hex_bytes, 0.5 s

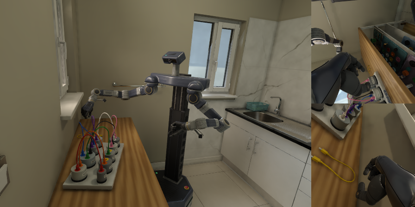R -549 539 1396, -20 98 2, -11 0 -99, 11, tips 18 29 106, 17 65 107, 7 44 74, -10 40 66, -21 39 60. L 136 524 1132, -82 55 -17, 20 0 -98, 19, tips 15 -23 124, 15 -70 125, 6 -44 74, -10 -40 66, -21 -40 60. Base. Camera 1504, 2 26 97, 100 -6 0

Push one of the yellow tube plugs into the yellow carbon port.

7BA876CC7800800800E25800800800800800800800800800800800800800800800800800800800800800CED800800800800800800800800800800800800800800800800800800
